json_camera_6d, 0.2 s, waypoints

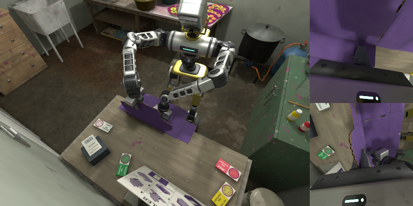R -95 22 899, 7 57 82, 51 -73 46, 2. L 27 138 1023, -17 83 53, 86 39 -34, 0. Base. Camera 969, -5 -60 -80
{"right": {"position": [-0.095, 0.022, 0.899], "rotation": [-0.855, -0.390, 0.342, 0.514, -0.727, 0.456], "gripper": 0.002}, "left": {"position": [0.027, 0.138, 1.023], "rotation": [0.489, -0.393, 0.779, 0.856, 0.388, -0.341], "gripper": 0.000}, "base": [0.000, 0.000, 0.000]}

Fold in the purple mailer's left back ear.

{"right": {"position": [-0.095, 0.023, 0.899], "rotation": [-0.854, -0.393, 0.340, 0.516, -0.722, 0.461], "gripper": 0.001}, "left": {"position": [0.039, 0.094, 1.030], "rotation": [0.487, -0.390, 0.781, 0.855, 0.393, -0.337], "gripper": 0.030}, "base": [0.000, 0.000, 0.000]}
